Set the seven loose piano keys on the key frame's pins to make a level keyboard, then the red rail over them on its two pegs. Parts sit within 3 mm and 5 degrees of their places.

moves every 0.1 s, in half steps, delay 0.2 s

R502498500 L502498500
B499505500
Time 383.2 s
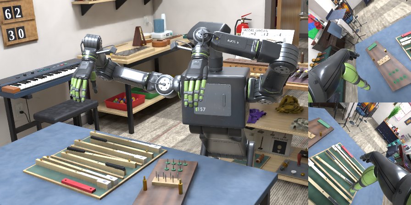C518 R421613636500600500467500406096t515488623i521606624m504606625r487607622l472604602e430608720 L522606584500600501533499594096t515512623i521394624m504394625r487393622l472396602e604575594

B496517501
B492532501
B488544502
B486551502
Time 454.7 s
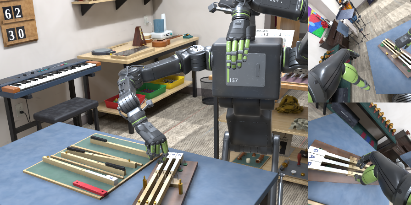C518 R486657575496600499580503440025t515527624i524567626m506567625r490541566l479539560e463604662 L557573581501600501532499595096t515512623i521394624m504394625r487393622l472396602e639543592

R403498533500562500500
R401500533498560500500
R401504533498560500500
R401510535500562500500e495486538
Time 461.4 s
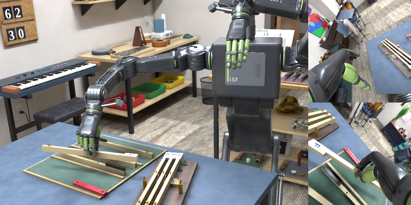C518 R431656593500600501476501403008t515533625i520556626m504555625r490541566l479539560e458598688 L557573581501600501532499595096t515512623i521394624m504394625r487393622l472396602e640542592

R588494473500448500500e502504472
R590496473500446500500e503504464
R588496475500446500500
R588496473500446500500
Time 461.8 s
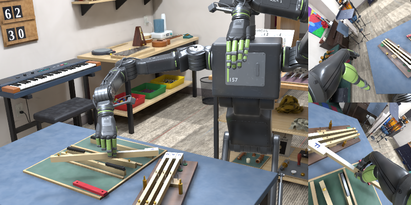C518 R450656587500600503516503401008t515533625i520556626m504555625r490541566l479539560e458599684 L557573581501600501532499595096t515512623i521394624m504394625r487393622l472396602e640542592

R588496473500446498500
R588498473500446498500
R588498473500446500500
R588496475500448500500
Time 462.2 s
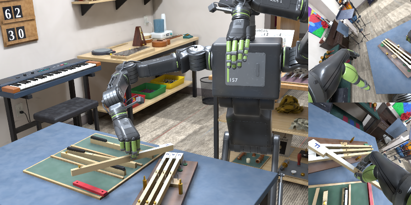C518 R469656581499600503554503416007t515533625i520556626m504555624r490541566l479539560e459601674 L557573581501600501532499595096t515512623i521394624m504394625r487393622l472396602e639542592

R588496475500448500500
R582496476500452500500e527506436
R574496478500456500500e529502438
R563496483500462500500e526498446
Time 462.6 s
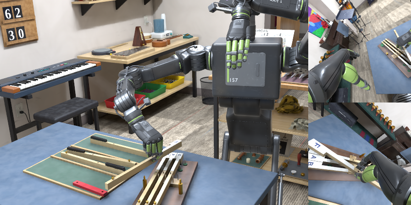C518 R488656575498600502582502443008t515533625i520556626m504555625r490541566l479539560e464605661 L557573581501600501532499595096t515512623i521394624m504394625r487393622l472396602e639542592

R555498486500468500500e526502452
R543498487500474500500
R537498489500480500500
R535506491500488500500
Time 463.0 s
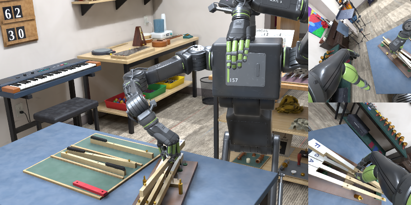C518 R500656571498600502595503468007t515533625i520556626m504555624r490541566l479539560e469605650 L557573581501600501532499595096t515512623i521394624m504394625r487393622l472396602e639542592

R533518492
R522524496
R510522499
R502512502
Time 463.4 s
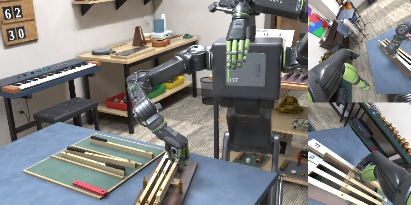C518 R507659569498600502597502475007t515533625i520556626m504555624r490541566l479539560e473606644 L557573581501600501532499595096t515512623i521394624m504394625r487393622l472396602e639542592

R502502502
hold
hold
hold
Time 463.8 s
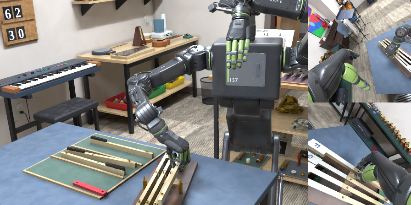C518 R507662568498600502597502475007t515533625i520556626m504555624r490541566l479539560e474608644 L557573581501600501532499595096t515512623i521394624m504394625r487393622l472396602e639542592

R502500502
R502502502
R502502502498500502500
R502502502
R502504502500500500500
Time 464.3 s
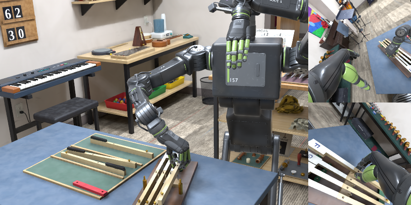C518 R507662569498600502597502475007t515533625i520556626m504555624r490541566l479539560e474608644 L557573581501600501532499595096t515512623i521394624m504394625r487393622l472396602e639542592

R502504502502500500500
R504504500502500500500
R504504500502500500500
hold
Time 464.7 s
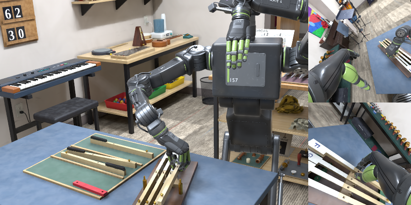C518 R507664569497600502597503475007t515533625i520556626m504555624r490541566l479539560e474609644 L557573581501600501532499595096t515512623i521394624m504394625r487393622l472396602e639542592

R502498502
hold
hold
hold
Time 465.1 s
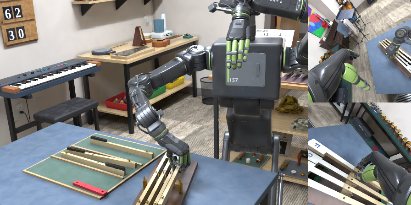C518 R507665569498600503597503475007t515533625i520556626m504555624r490541566l479539560e474609644 L557573581501600501532499595096t515512623i521394624m504394625r487393622l472396602e639542592

hold
R502498502498500500500
R504500502496500502500
R504502504494500502500
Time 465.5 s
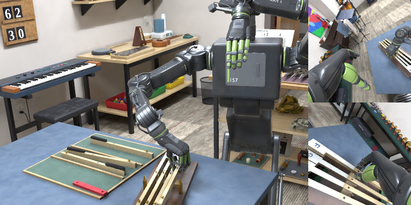C518 R507665569498600502597503475007t515533625i520556626m504555624r490541566l479539560e474609644 L557573581501600501532499595096t515512623i521394624m504394625r487393622l472396602e639542592

R502504504494498502500
R502504502
R502504500
R502504502
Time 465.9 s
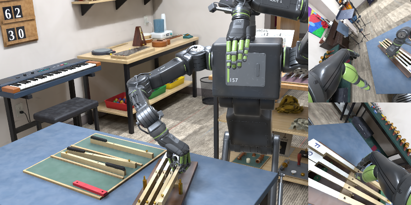C518 R507666569497600499597503476007t515533625i520556626m504555624r490541566l479539560e473610645 L557573581501600501532499595096t515512623i521394624m504394625r487393622l472396602e639542592

R502508502
R502510500
R502506500
hold
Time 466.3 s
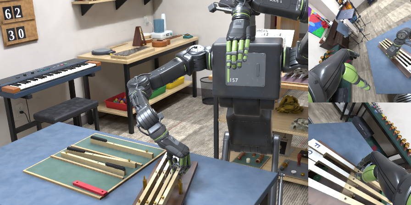C518 R507668569497600499597503476007t515533625i520556626m504555624r490541566l479539560e473611645 L557573581501600501532499595096t515512623i521394624m504394625r487393622l472396602e639542592

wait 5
R502498502
hold
hold
hold
Rt499502500i500497499m500501501
Rt500499500i500499500m500499500
Rt500498500i500502500m500502500
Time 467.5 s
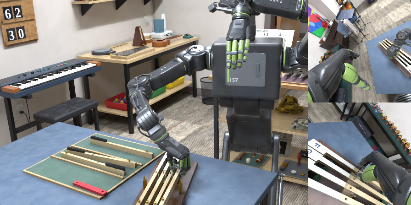C518 R507669569497600499597503476008t515533625i520556626m504555625r490541566l479539560e474611645 L557573581501600501532499595096t515512623i521394624m504394625r487393622l472396602e639542592

Rt500496500i499504500m500504500
Ri499505500
Rt500497500m500503500
R502498502t500496500
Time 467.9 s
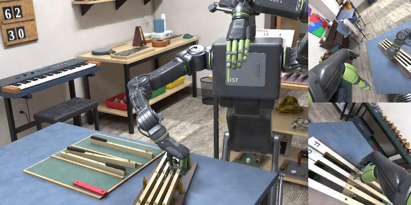C518 R507669569497600499597503476012t515530625i520558626m504558625r490541566l479539560e474611645 L557573581501600501532499595096t515512623i521394624m504394625r487393622l472396602e639542592

hold
Rt500496500
Rt500495500
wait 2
Rt501495501
hold
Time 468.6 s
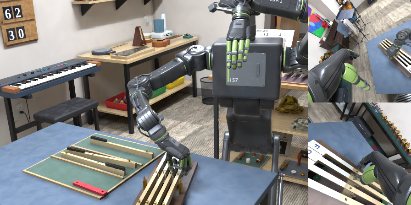C518 R507669569497600499597503476017t515528624i519562626m504561625r490541566l479539560e474612645 L557573581501600501532499595096t515512623i521394624m504394625r487393622l472396602e639542592

Rt501494501
R500484502t501491501i502506500m500505500
R500460504502500500500i503505499m501506500
R496448506500504500500t500494500e490472503
R493456508500514500500t499502499i502501499m502502500
R483466513500522500500t499505499
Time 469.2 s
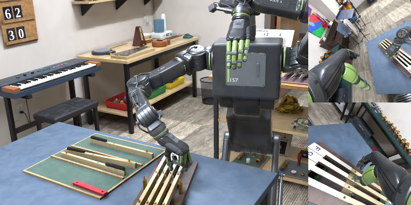C518 R507663569497600499597503475029t516521625i522566626m505565625r490541566l479539560e473610645 L557573581501600501532499595096t515512623i521394624m504394625r487393622l472396602e639542592

R466476522500530498500t500505500i501500500
R450484528500536498500t500504500
R439494536500542500500t500502500
R429498541500548500500
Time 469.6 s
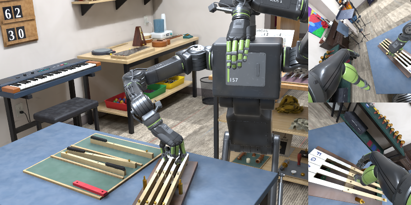C518 R501657572497600500591502458026t515525624i523567625m506566625r490541566l479539560e468606652 L557573581501600501532499595096t515512623i521394624m504394625r487393622l472396602e639542592

R418498548500556498500
R412496549500560498500e473480590
R410498551500560500500e479476587
R410500551500560500500e488482583
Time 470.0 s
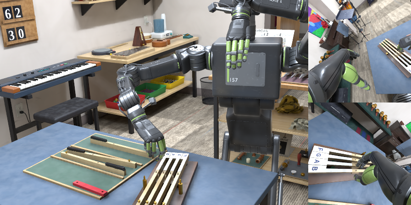C518 R484657582498600501568502427025t515527624i523567625m507566625r490541566l479539560e461604669 L557573581501600501532499595096t515512623i521394624m504394625r487393622l472396602e639542592

R408504551498562500500e492482578
R408508551498562500500
R410514551500562500500
R412514551500562500500
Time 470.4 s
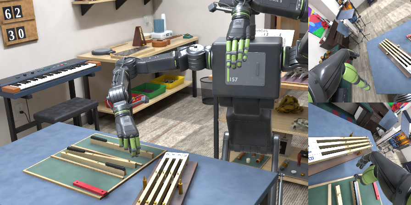C518 R463658592499600501528501404024t515527624i523566625m507566625r490541566l479539560e458599687 L557573581500600501532499595096t515512623i521394624m504394625r487393622l472396602e639542592

R414516550500560500500
R418514546500556500500
R427512543500550500500
R437510537498544502500
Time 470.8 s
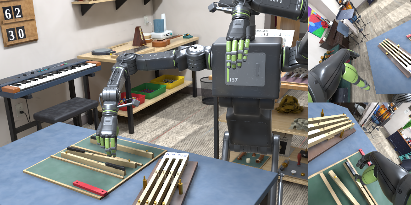C518 R444662603500600501483501401024t515527624i523566625m507566625r490541566l479539560e458597699 L557573581501600501532499595096t515512623i521394624m504394625r487393622l472396602e639542592

R448508530498538502500
R456506525500532500500
R466504520500524500500
R479502514500516502500
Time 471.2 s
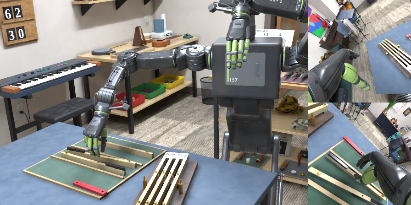C518 R430665611500600500453500412024t515527624i523566625m507566625r490541566l479539560e459596704 L557573581501600501532499595096t515512623i521394624m504394625r487393622l472396602e639542592

R493500508500508502500
hold
hold
hold
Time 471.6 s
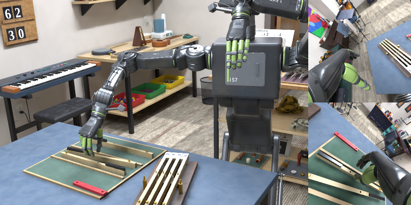C518 R426666613500600500444500417024t515527624i523566625m507566625r490541566l479539560e459595704 L557573581501600501532499595096t515512623i521394624m504394625r487393622l472396602e639542592

hold
R504514502t500503500i500499500m500499500r500500499l500500499
R506534504t501510498i500496499m500496499r500500498l500500498
R506542504t500505499i500498500m500498500r500500499l500500499
R504540502t501511497i499495499m499494498r500500498l500500498
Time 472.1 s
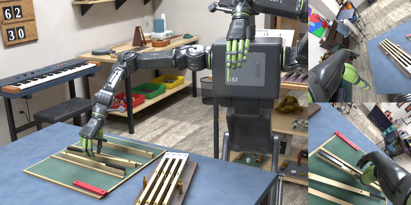C518 R426669613500600500444500417020t515530624i523565625m507565625r490541566l479539559e459596704 L557573581501600501532499595096t515512623i521394624m504394625r487393622l472396602e640542592

R502530502t499495501i500501501m500501501r500500501l500500501
R502522502500502500500m500502501
hold
hold
